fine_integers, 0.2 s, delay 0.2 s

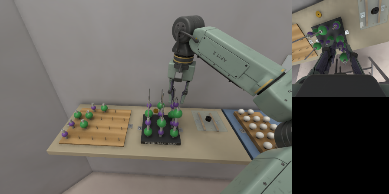R 685 -73 189, 0 0 -100, -25 -97 0, 30. Camera 243 8 501, 81 8 -58, 9 -100 0
68525,-7299,18900,31122,-4028,21,2985

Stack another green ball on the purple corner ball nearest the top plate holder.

68519,-7198,20218,31126,-4030,19,2367
